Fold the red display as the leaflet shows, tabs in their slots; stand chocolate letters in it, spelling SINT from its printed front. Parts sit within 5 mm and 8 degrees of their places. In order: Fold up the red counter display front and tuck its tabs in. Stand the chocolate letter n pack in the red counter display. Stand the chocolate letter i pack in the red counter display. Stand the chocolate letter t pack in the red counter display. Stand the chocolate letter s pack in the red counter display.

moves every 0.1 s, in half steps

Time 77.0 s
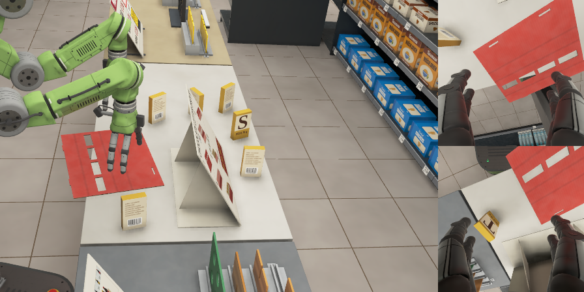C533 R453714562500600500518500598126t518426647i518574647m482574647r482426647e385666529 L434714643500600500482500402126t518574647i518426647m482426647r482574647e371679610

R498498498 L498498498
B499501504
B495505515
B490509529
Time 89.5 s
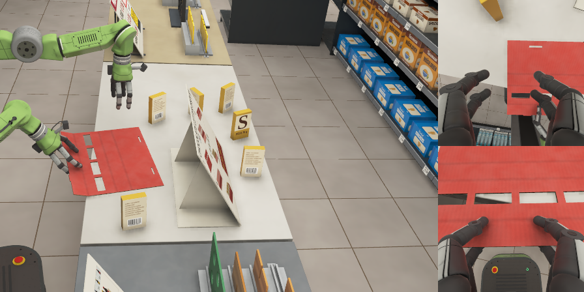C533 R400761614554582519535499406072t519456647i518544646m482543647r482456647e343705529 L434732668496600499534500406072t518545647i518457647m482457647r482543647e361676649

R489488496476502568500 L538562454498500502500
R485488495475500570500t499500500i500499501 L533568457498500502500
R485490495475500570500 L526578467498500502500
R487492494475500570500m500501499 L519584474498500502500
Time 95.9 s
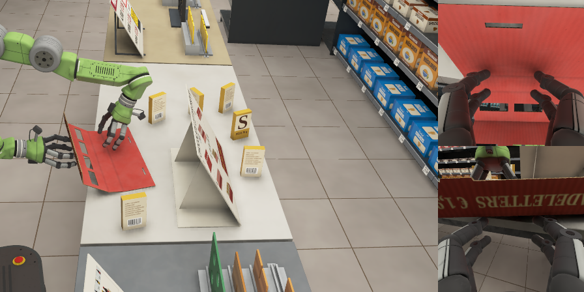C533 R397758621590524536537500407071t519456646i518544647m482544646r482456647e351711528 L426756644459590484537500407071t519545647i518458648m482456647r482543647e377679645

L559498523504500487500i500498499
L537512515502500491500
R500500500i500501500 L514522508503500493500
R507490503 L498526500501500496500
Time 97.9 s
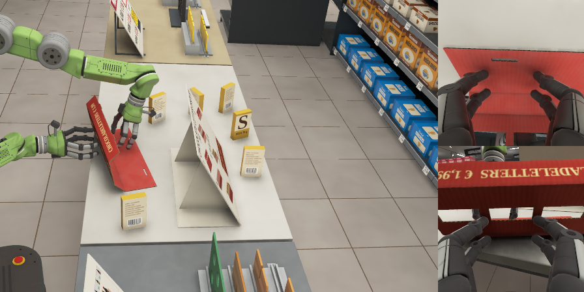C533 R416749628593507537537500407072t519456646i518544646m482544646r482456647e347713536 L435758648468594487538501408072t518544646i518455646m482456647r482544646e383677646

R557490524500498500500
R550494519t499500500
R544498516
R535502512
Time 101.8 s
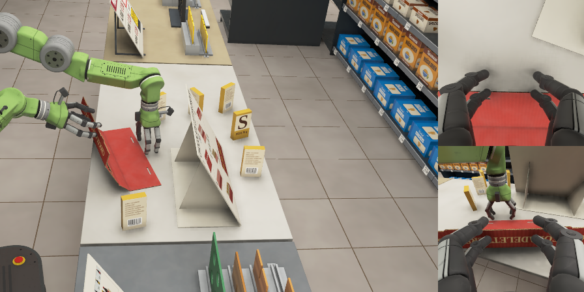C533 R418722614583541537541500409072t519456646i518544647m482544646r482456646e339701518 L460760645498600500540500409071t518543646i518456647m482456647r482544647e386677641

R523492514498500502500 L496518499
R541490521499500504500
R556492526497500507500 L494512501
R565496530497500507500 Li500501500
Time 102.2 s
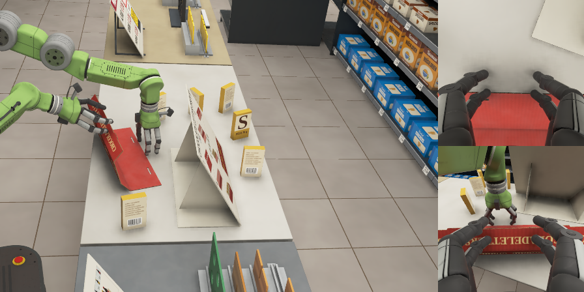C533 R426720618582544536541500409072t519456646i518544647m482544646r482456646e339702528 L460760645499600500541500409072t518543646i518455646m482456646r482543646e387675641

R565502530497500507500
R562510529497498507500 Lr500501500
R562516529497498507500
R560526527498500509500
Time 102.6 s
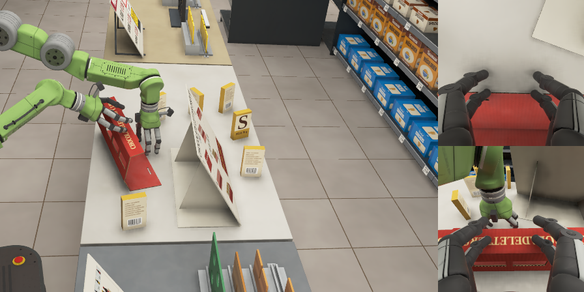C533 R442722625579549536541500409072t519456646i518544647m482544646r482456646e345704541 L460760645499600500541500409072t518543646i518455646m482456646r482544646e387675641

R553530524497500507500r500499501 Li500501501
R542528518497500505500m500499501 Li500502501
R529524513499500504500
R514516508 Lr500501501
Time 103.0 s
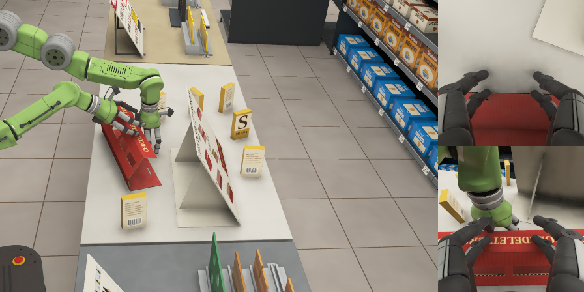C533 R451727629578553535541500409072t519456646i518544647m482544647r482456647e352704549 L460760645499600500541500409072t518543646i518455646m482456646r482544646e387675641

Lm500499501
hold
Rm500500499
L494510503i500502501
Rr500499499 L495502515
L495490529500500498500i500502501
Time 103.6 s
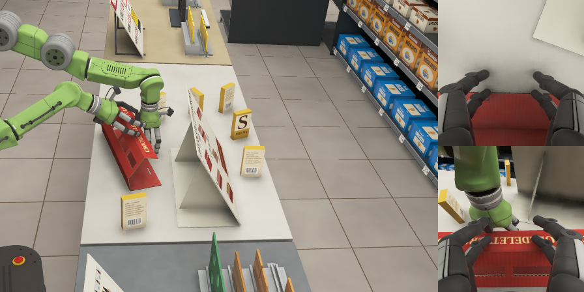C533 R451728629577553535541500409072t519456646i518544647m482544646r482456647e352704550 L460760646499600500541500409070t518543646i518458647m482456647r482545647e387676642

L494468544501500496500
L488446553501500496500i500499500
Rm500500501 L480432555501500496500i500499499m500500499
L473424552r500499499
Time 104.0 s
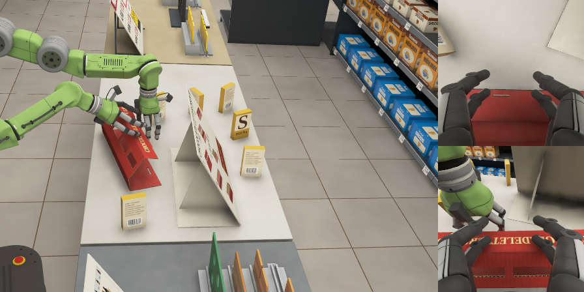C533 R452728629577553535541500409072t519456646i518544647m482544646r482456646e352704549 L459750657502600500541499409070t518543646i518457647m482456647r482545647e380680646

L465416551503500495500
Rr500500501 L456414549506500491500i500499500
L440422538508500486500
R496504499499500504500 L423436525508500486500
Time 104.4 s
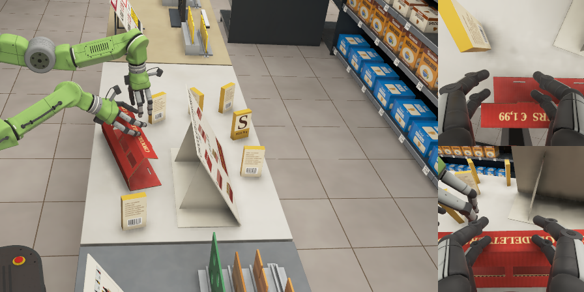C533 R451728629577553535541500409072t519456646i518544647m482544647r482456647e352704549 L449732667511599504541499409071t518543646i518456647m482456646r482544646e368684649

R500504500494500513500 L400462499508500486500e397552483
R505506503488500523500m500499500 L382488478509500484500e376568470
R511506506484500534500 L377506464509500484500
R516508507481500540500 L386520454508500486500
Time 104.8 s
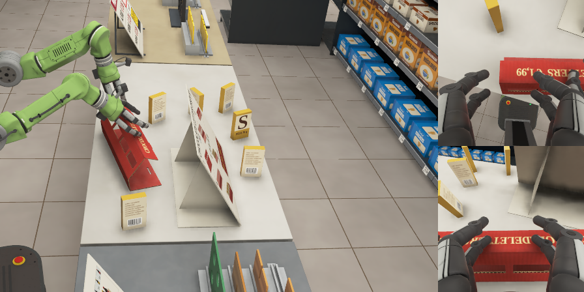C533 R453729630567567530541500409072t519456646i518544647m482544647r482456647e359701556 L426727664525596510541499409071t518543646i518456647m482456646r482544646e341697643

R516508509482500542500 L407546438506500489500
R518506509480500543500 L433570423504500491500
R516506509481500540500r500499500 L468584418503500495500
R516506507482500536500 L501586418502500498500
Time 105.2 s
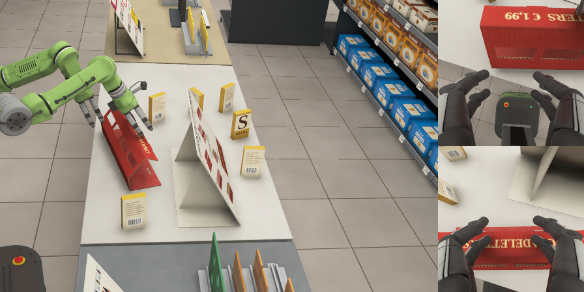C533 R456731632543588520541500409072t519456646i518544647m482544647r482457647e374691568 L412740649533593514541500409071t518543646i518456647m482456646r482544646e318706637

R511504504488500525500 L527582426500500500500
R504502501494500513500r500499500 L539574436498500502500
R502508502496500509500 L539554458495500507500
R507516503494500511500 L531532482492500512500
